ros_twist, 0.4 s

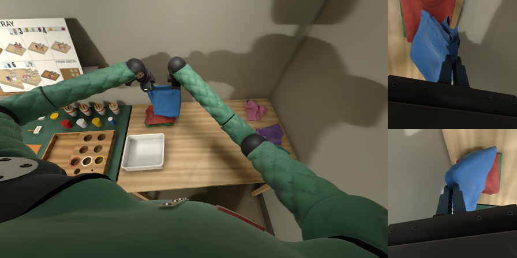R 793 291 1066, 35 24 -90, -89 -22 -40, 5. L 752 420 1065, 43 0 -90, 86 33 40, 5. Base. Camera 134 25 1677, 53 12 -84, 23 -97 0

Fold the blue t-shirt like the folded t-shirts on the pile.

right_twist: {linear: {x: -0.035, y: -0.171, z: 0.009}, angular: {x: 0.00, y: 0.03, z: -0.02}}
right_gripper: {position: 0.000}
left_twist: {linear: {x: -0.029, y: -0.170, z: 0.009}, angular: {x: -0.01, y: 0.04, z: -0.02}}
left_gripper: {position: 0.000}
cmd_vel: {linear: {x: 0.000, y: 0.000}, angular: {z: 0.000}}
